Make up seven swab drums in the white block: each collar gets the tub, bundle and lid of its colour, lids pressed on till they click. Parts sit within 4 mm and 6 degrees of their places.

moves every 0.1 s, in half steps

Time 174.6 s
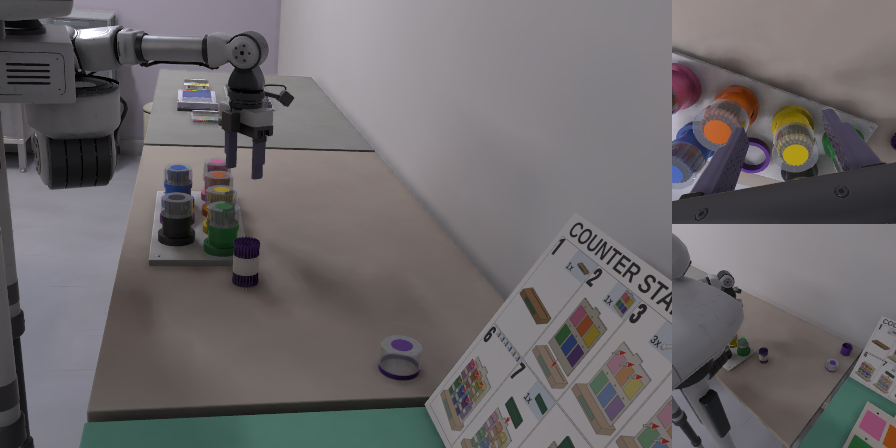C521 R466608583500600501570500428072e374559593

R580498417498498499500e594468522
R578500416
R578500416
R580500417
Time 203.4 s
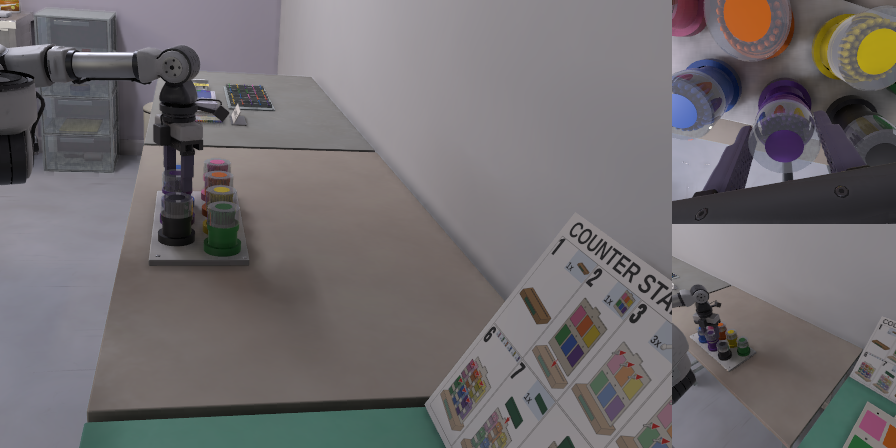C521 R433618583500600500561500421057e343569588

R501526498500480500500
R498514499500464500500
R498508499500466500500
R500508500500492500500
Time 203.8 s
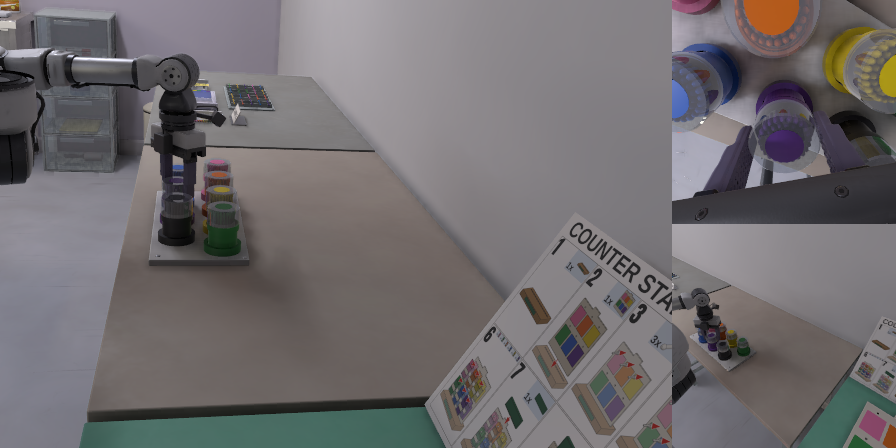C521 R432621583500600500577500436056e342570588

R500514500500518500500
R500524500500522500500
R500532500
R500534500
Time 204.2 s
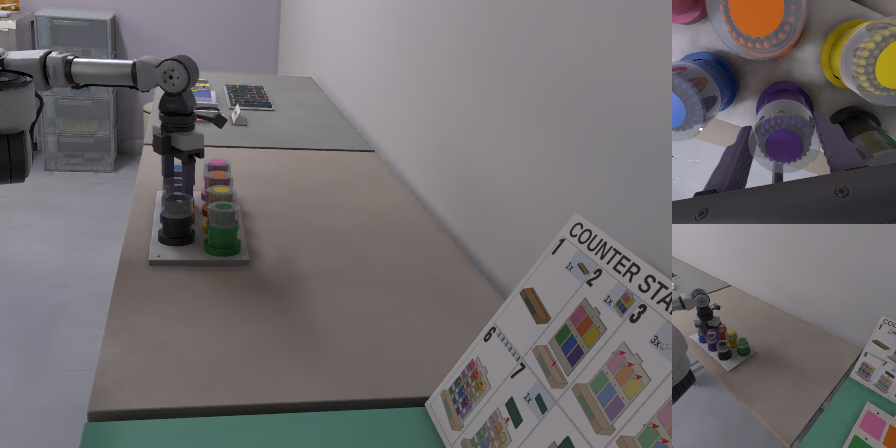C521 R432621583500600501569500428056e342571588

hold
hold
R500510500
R500492500
R500488500
